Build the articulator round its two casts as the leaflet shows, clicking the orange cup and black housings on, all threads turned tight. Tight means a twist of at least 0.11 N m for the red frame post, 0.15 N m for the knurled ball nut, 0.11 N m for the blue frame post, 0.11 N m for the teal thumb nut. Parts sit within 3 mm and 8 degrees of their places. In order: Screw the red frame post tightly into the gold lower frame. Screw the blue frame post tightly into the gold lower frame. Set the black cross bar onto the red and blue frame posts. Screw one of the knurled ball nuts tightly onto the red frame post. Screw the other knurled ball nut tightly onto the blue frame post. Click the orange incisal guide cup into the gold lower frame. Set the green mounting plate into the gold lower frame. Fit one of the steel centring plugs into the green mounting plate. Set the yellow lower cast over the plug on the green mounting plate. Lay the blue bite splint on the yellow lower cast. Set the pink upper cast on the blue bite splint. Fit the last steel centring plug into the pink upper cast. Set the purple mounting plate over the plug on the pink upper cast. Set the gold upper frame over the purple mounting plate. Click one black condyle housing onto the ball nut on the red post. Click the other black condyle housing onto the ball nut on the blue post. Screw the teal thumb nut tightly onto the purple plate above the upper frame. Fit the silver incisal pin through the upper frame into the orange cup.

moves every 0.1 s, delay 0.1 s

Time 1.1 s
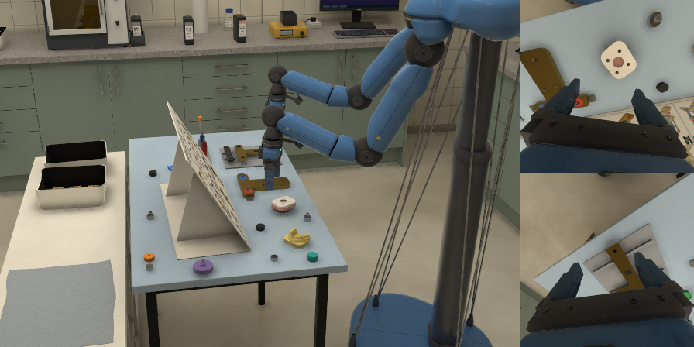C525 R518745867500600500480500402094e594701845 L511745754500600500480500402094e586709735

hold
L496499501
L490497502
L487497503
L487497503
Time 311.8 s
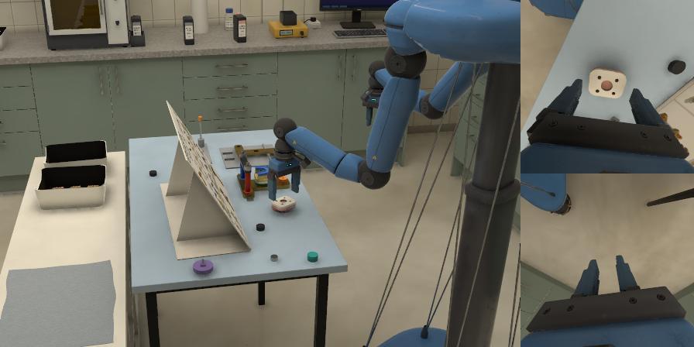C525 R616744882500600500413500550033e655698813 L521756747500600499420500440086e587714706

L500517500
L500515500501500500500
L501511499
L501505499
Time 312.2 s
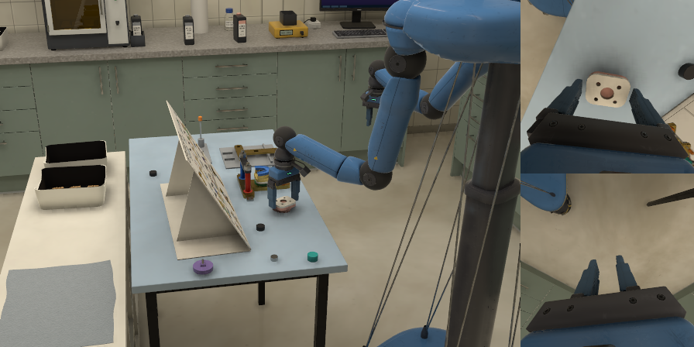C525 R616744882500600500413500550033e655698813 L521762747500600500420500440086e588715705

L500501500
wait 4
L500499500500500500460
L500499500500500500460
L500500500500500500460
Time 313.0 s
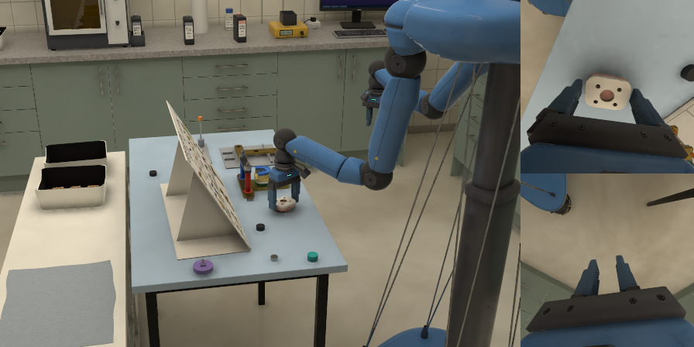C525 R616744882500600500413500550033e655698813 L521763747500600500420500440086e588715705

hold
L500500500500500500460
L500500500500500500490
L500500500500500500490
L500500500500500500490
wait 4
L500491500
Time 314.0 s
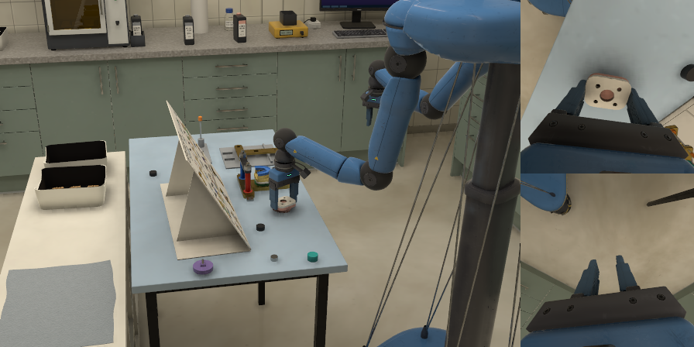C525 R616744882500600500413500550033e655698813 L521763747500600500420500440072e588715705

L500482501500499500500
L498478505500496500500
L496478511500492500500
L492480521500485500500
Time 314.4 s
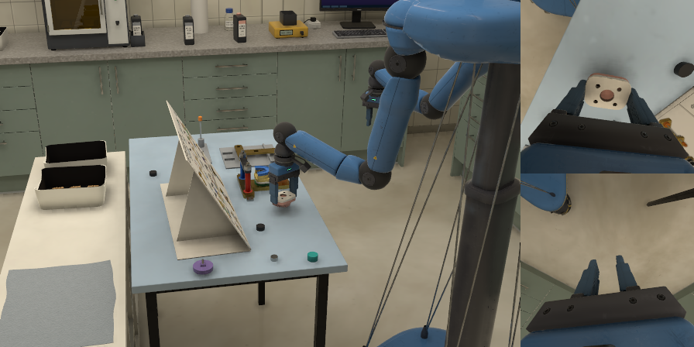C525 R616744881500600500413500550033e655698813 L520755749500600500423500436072e585714707

L489482530500479500500
L486482537500474500500
L483481543500470500500
L483482546500468500500
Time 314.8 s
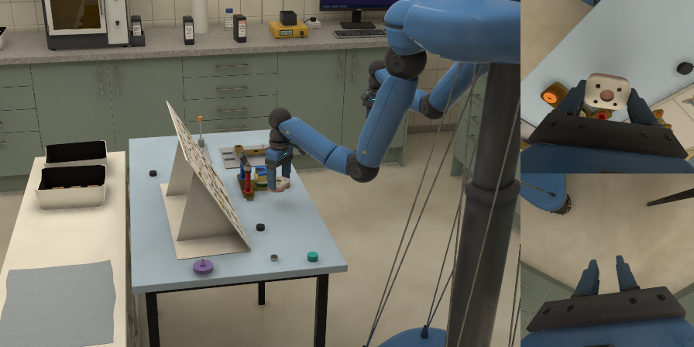C525 R616744881500600500413500550033e655698813 L516748761500600500445500417072e577711715

L483484545501468500500
L484489542501470500500
L486494538501473500500
L489497531501478501500
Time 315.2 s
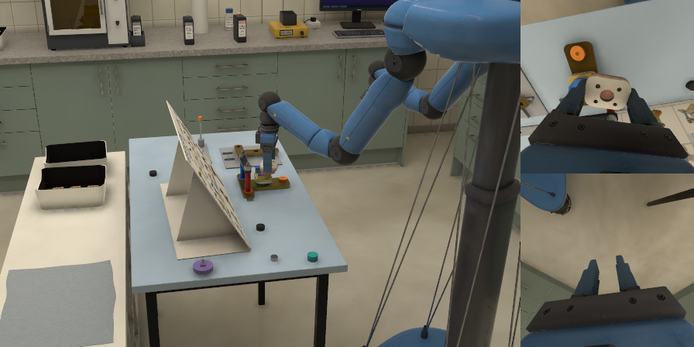C525 R616744882500600500413500550033e655699813 L507742783501600499495500400072e563701732

L491499523500483501500
L494504514500489500500
L497507507501495500500
hold
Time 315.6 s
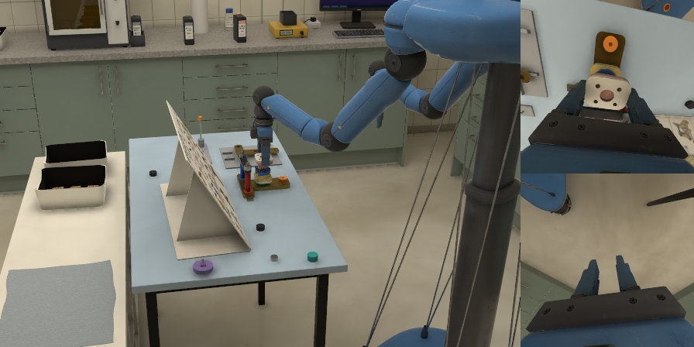C525 R616744882500600500413500550033e655699813 L504743792501600499517499402072e560697737

L500500500
hold
hold
hold
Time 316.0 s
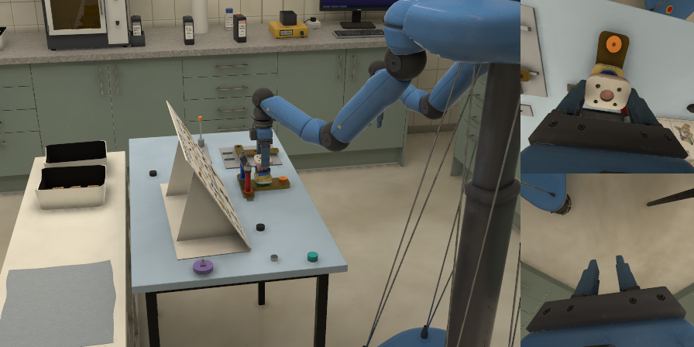C525 R616744882500600500413500550033e655698813 L504743793500600500518500402072e560697737

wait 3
L500500500
L500502500
L500504500
L501505499
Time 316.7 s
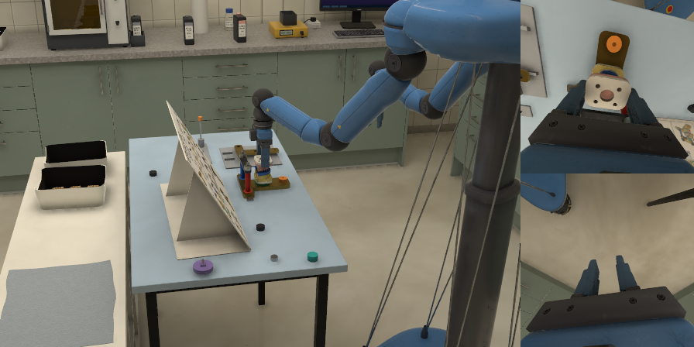C525 R616744882500600500413500550033e655698813 L504745793500600500518500402072e560697737

L501504499
L500504500
L500504500
hold
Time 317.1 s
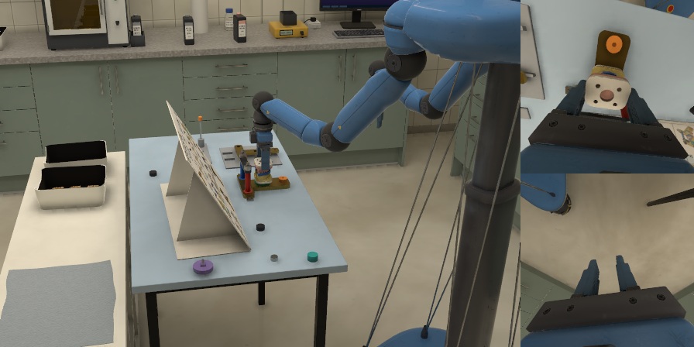C525 R616744882500600500413500550033e655698813 L504746793500600500518500402072e560697737

hold
hold
L500500500
hold
hold
hold
L500499500
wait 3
L500500500500500500510
hold
hold
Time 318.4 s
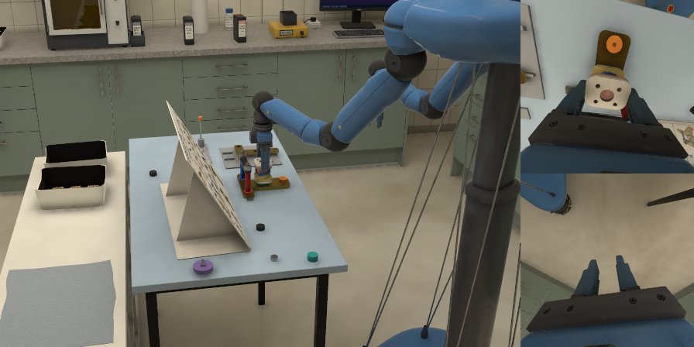C525 R616744882500600500413500550033e655698813 L504746793500600500518500402072e560697737

hold
L500499500
L500493499
L501487498
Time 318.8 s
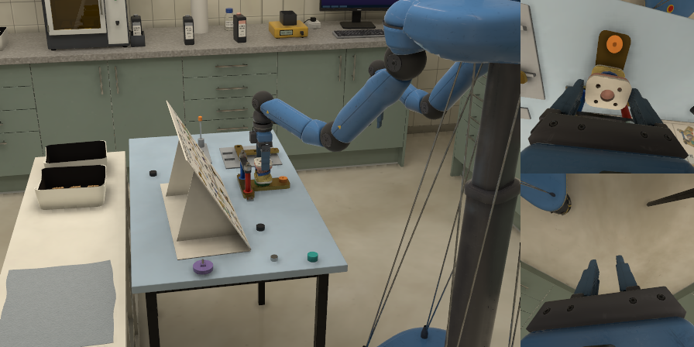C525 R616744882500600500413500550033e655698813 L504745793500600500518500402082e560697737

L501485494
L501486487
L501491477
L501496468
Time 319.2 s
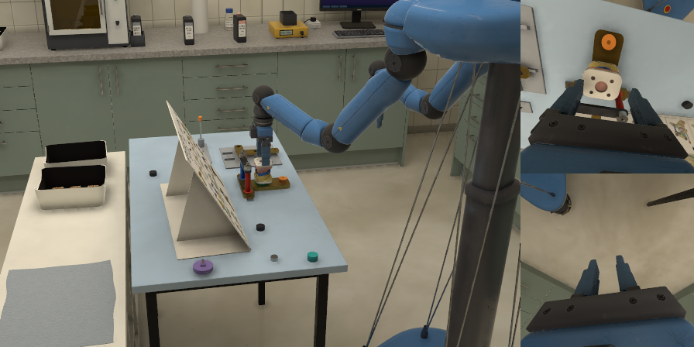C525 R616744882500600500413500550033e655698813 L504740787500600500518500402082e561699734

L500500459
L500503452
L500507449
L499510449
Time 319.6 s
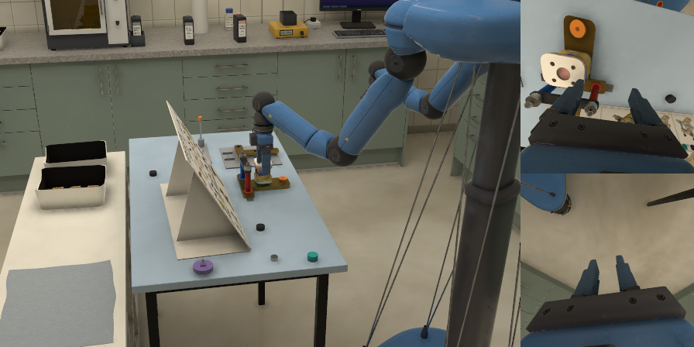C525 R616744881500600500413500550033e655698813 L504741766500600501518501402082e566706722

L498511449
L497510449
L497508449
L497507448
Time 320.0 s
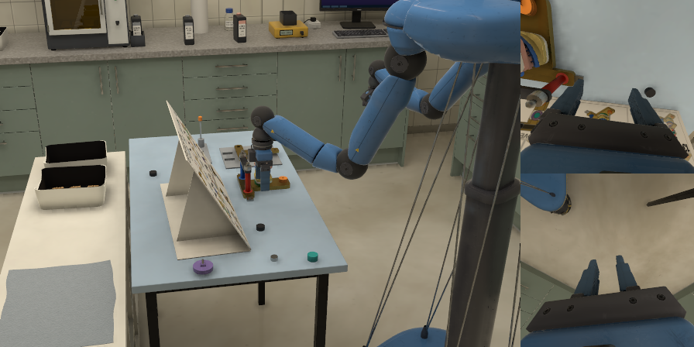C525 R616744882500600500413500550033e655698813 L503745744500600501518501402082e571710711

L497506448
L498505448
L499504448
L500505448
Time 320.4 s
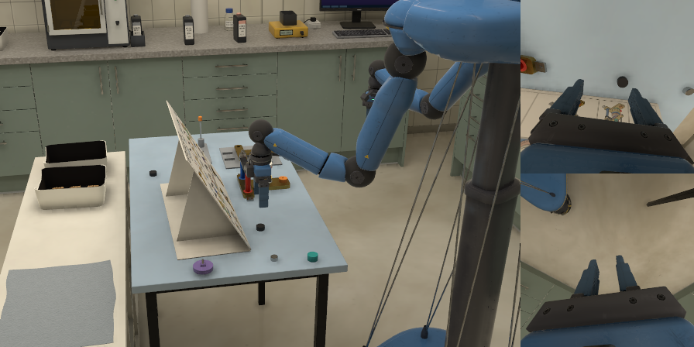C525 R616744882500600500413500550033e655698813 L502748720500600501518501402082e576712703

L501507448
L504508448
L507508449
L509508450
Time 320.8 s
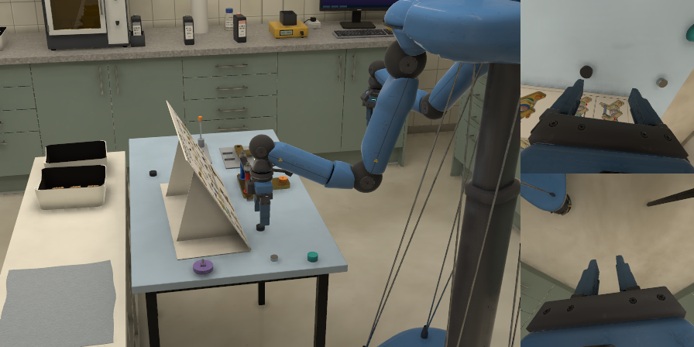C525 R616744882500600500413500550033e655698813 L503751697500600501518501402082e580713698

L511508452
L513507456
L513506463
L511505470
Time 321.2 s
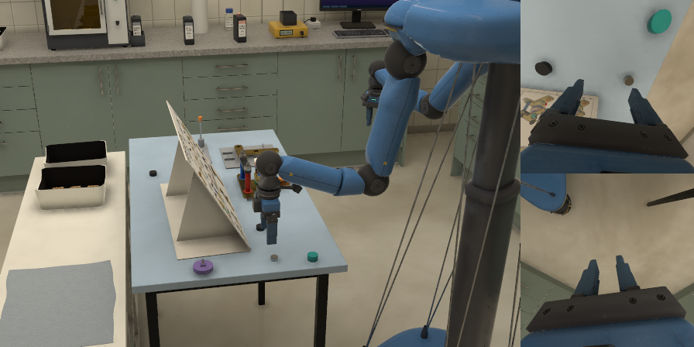C525 R616744881500600500413500550033e655698813 L508754678500600501518501402082e584714694

L508504478
L506503485
L504501492
hold
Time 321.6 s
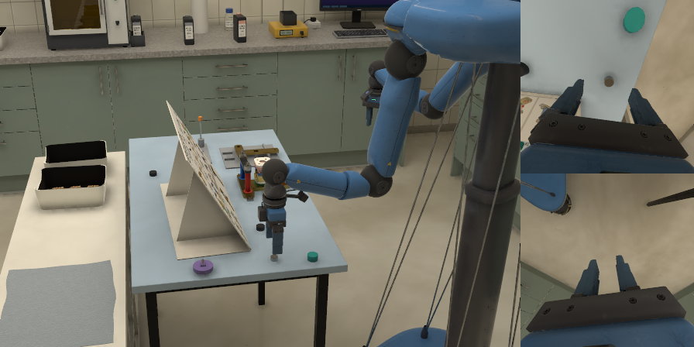C525 R616744881500600500413500550033e655698813 L511756670500600500518500402082e585714693

hold
L500500500
hold
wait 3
L500506499500500500460
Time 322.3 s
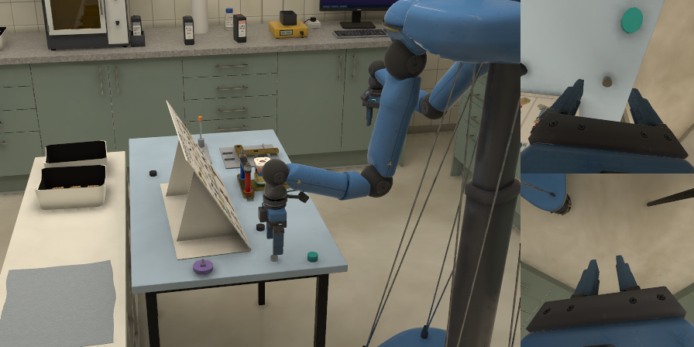C525 R616744881500600500413500550033e655698813 L511756670500600500518500402082e585714693

L499513499500500500460
L500517500500500500460
L500518500
L500515500500500501462
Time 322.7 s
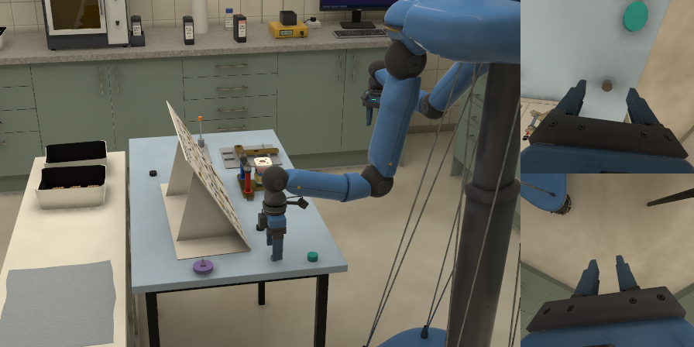C525 R616744882500600500413500550033e655698813 L511763670500600500518500402059e586715694

L500510500
L500505500
hold
hold
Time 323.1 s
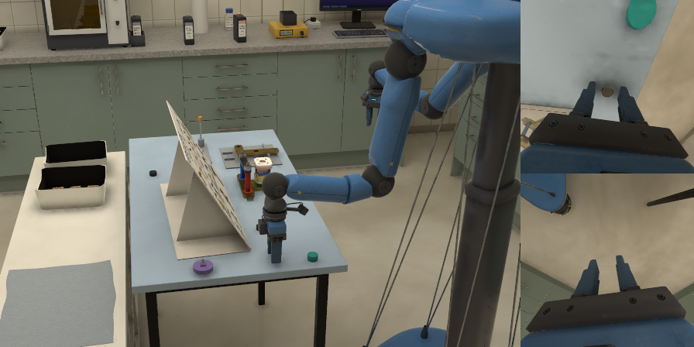C525 R616744882500600500413500550033e655698813 L511766670500600500518500402042e587715694

hold
hold
hold
hold
L500500500500500500464
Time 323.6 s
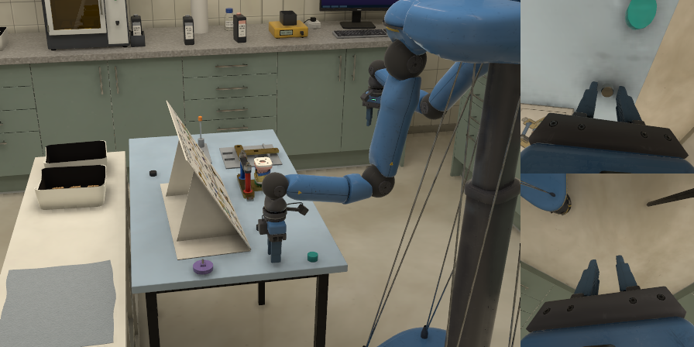C525 R616744882500600500413500550033e655698813 L511766670500600500518500402035e587715694

hold
hold
hold
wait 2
L500491499
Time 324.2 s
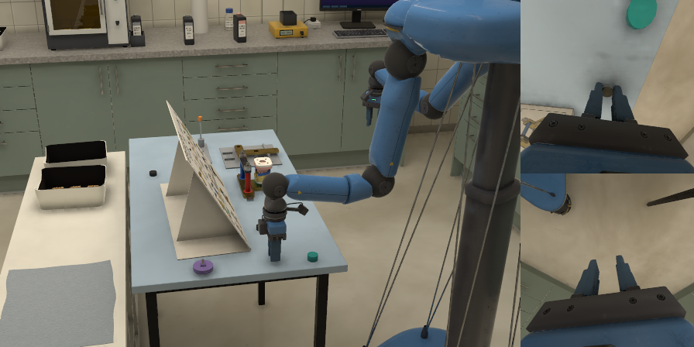C525 R616744882500600500413500550033e655698813 L511766670500600500518500402020e587715694

L500482501
L500480506
L499482513
L498485524
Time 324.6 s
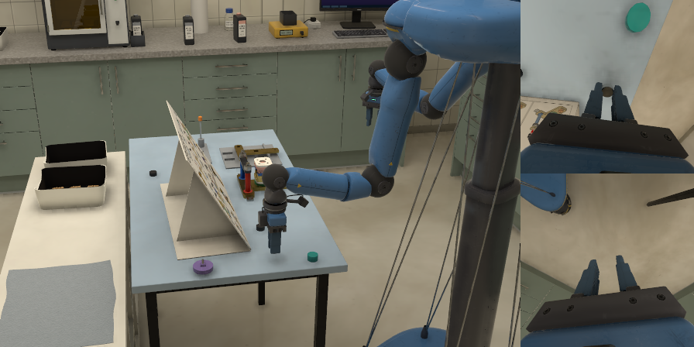C525 R616744881500600500413500550033e655698813 L511759672499600500518500402020e587715694

L498489535
L498491544
L497491550
L496490552
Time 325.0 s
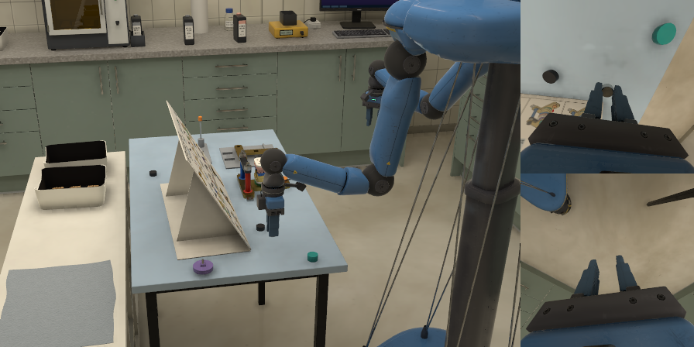C525 R616744882500600500413500550033e655698813 L510754689500600499518500402020e587715696

L496490552
L496492553
L496493553
L497494553
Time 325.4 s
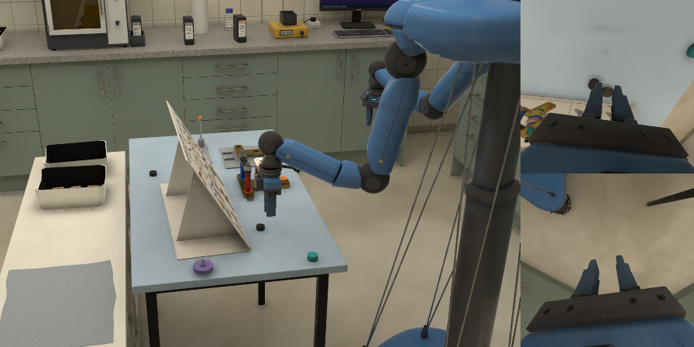C525 R616744881500600500413500550033e655698813 L508750715500600499518499402020e583714701

L496494554
L496494554
L496494553
L496492553
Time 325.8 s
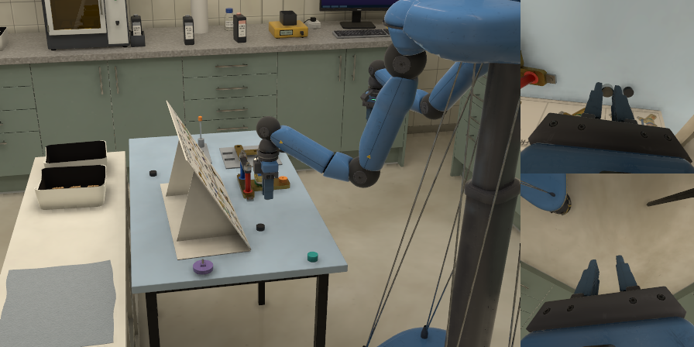C525 R616744882500600500413500550033e655698813 L507747739500600499518500402020e576712708

L496490553
L496489553
L496487552
L497485551
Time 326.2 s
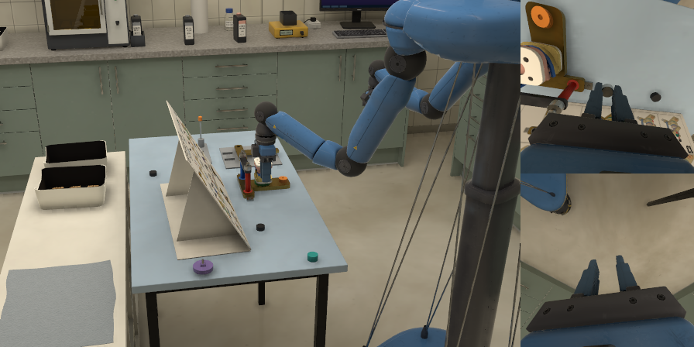C525 R616744882500600500413500550033e655699813 L505743760500600500518500402020e570709716

L497484550
L497488547
L497492542
L497496534
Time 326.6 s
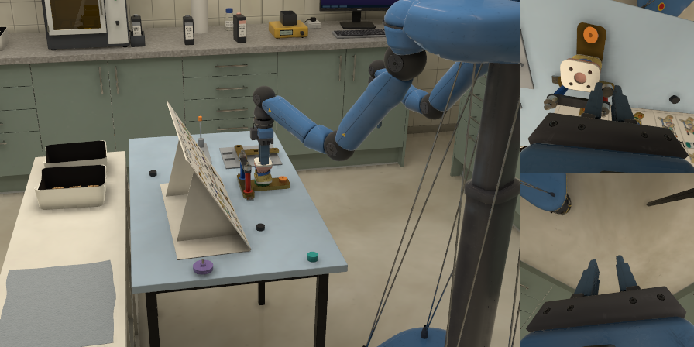C525 R616744882500600500413500550033e655699813 L504737784500600500518500402020e561700732

L498499527
L499503517
L500506508
L500505503
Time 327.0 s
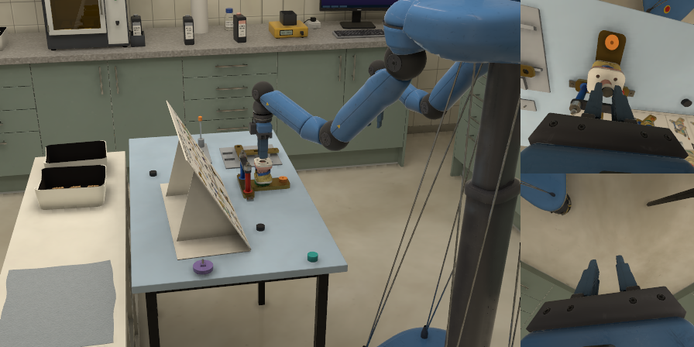C525 R616744882500600500413500550033e655699813 L503739792500600500518500402020e559696737

hold
hold
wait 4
L500500500
L501502500
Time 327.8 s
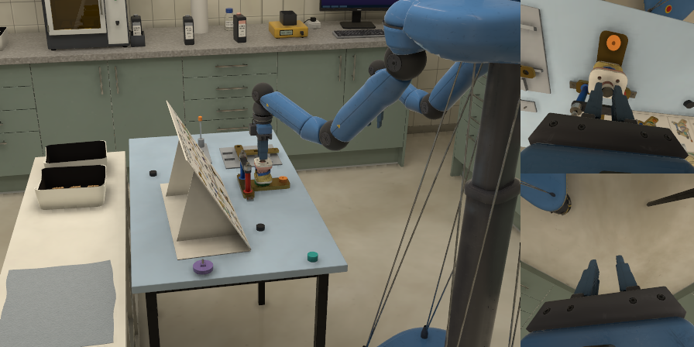C525 R616744882500600500413500550033e655698813 L503739792500600500518500402020e559696737

L501504500
L500505500
L500505499
L500505499
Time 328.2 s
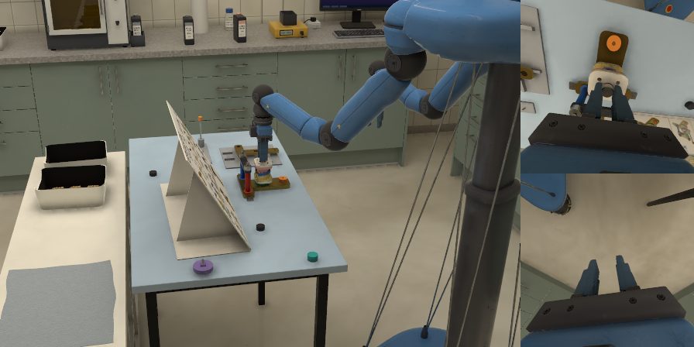C525 R616744882500600500413500550033e655698813 L503741793500600500518500402020e560696737

L500505500
L500504500
hold
hold
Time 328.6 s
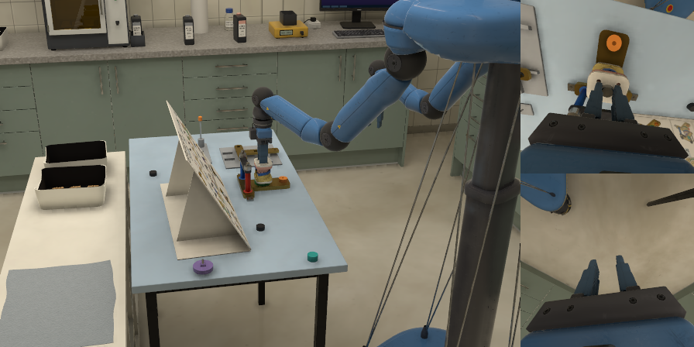C525 R616744881500600500413500550033e655698813 L503743792500600500518500402020e560696737

L500502500499500500511
hold
hold
hold
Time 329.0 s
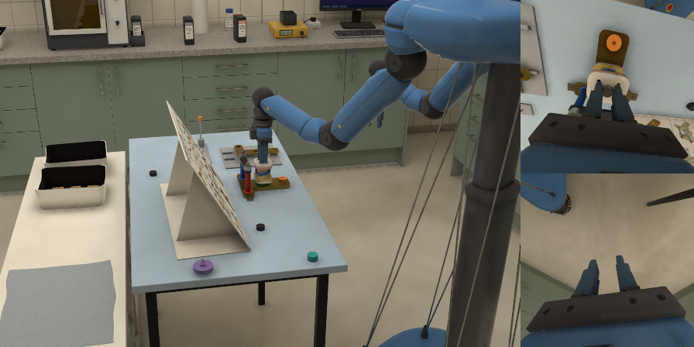C525 R616744881500600500413500550033e655698813 L503743792500600500518500402020e560696737

hold
hold
L500499499
L500492499
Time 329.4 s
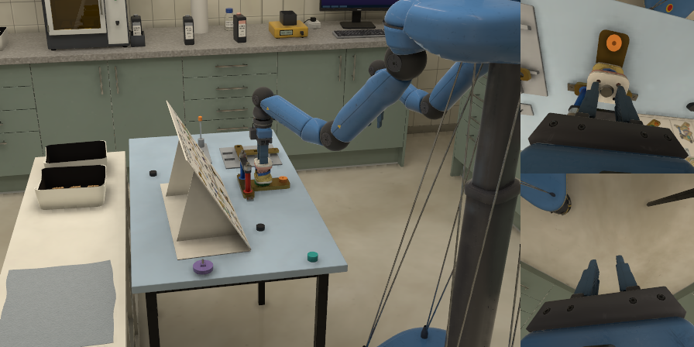C525 R616744881500600500413500550033e655699813 L503743792500600500518500402031e560696737

L499486496
L498487488
L498492478
L497497468
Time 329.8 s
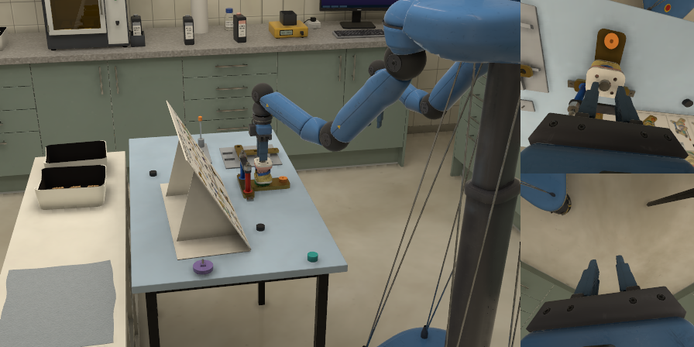C525 R616744882500600500413500550033e655698813 L503739790500600500518500402031e560697736

L498501459
L502506453
L506510450
L509514450
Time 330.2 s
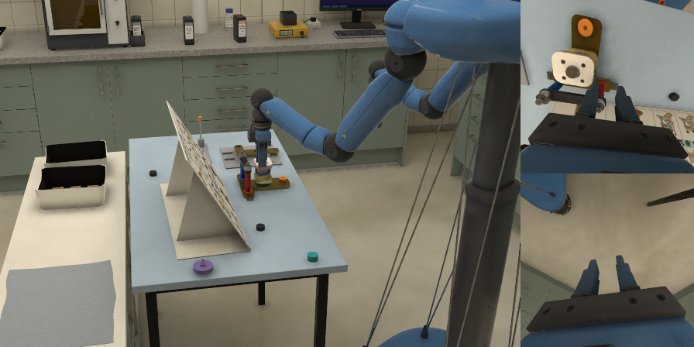C525 R616744882500600500413500550033e655698813 L503740770500600500518500402031e565705722

L512515451
L515514451
L517513451
L518511452
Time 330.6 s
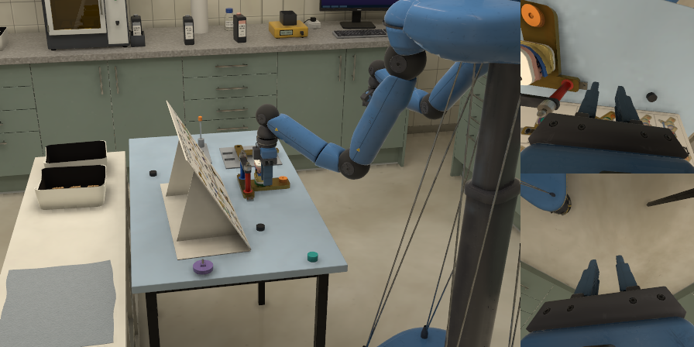C525 R616744882500600500413500550033e655698813 L508746748499600500518500402031e577712710

L519509452
L520507452
L521506451
L520505451
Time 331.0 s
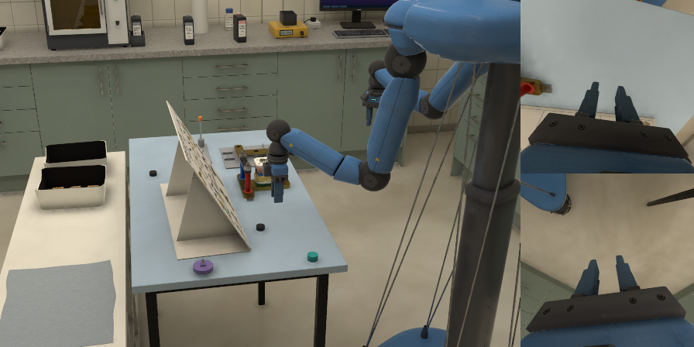C525 R616744882500600500413500550033e655698813 L517750726499600500518500402031e591715700

L518503451
L516502450
L513502449
L508501448
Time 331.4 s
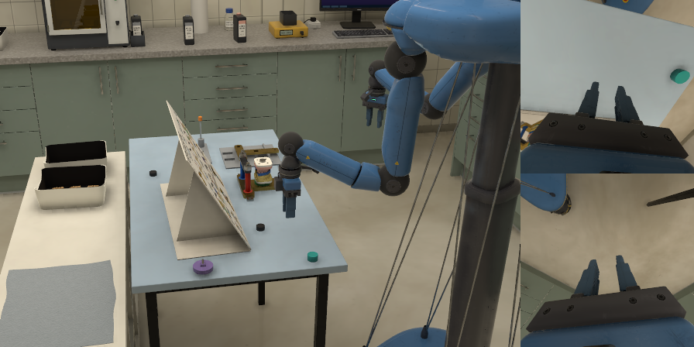C525 R616744882500600500413500550033e655698813 L525751704499600500518500402031e602716698

L502500447
L492499448
L481498452
L470498457499499499500
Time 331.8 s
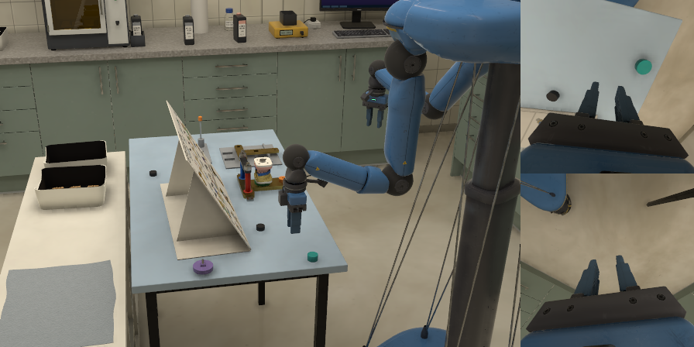C525 R616744882500600500413500550033e655698813 L524751681499600500518500402031e597716697

L462499463
L455501470
L451502476
L449502481
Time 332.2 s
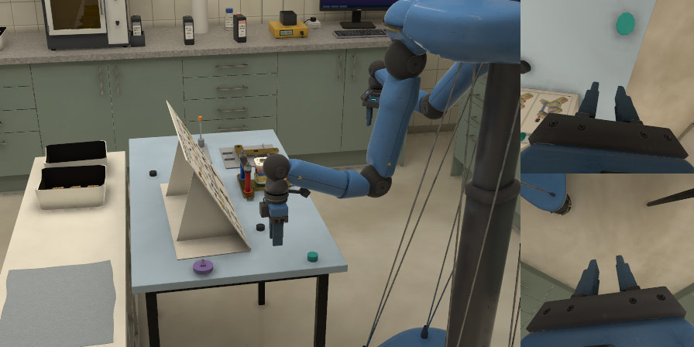C525 R616744881500600500413500550033e655698813 L509751667500600500518500402031e582714692

L447501485
L446501488
L447502490
L450502492
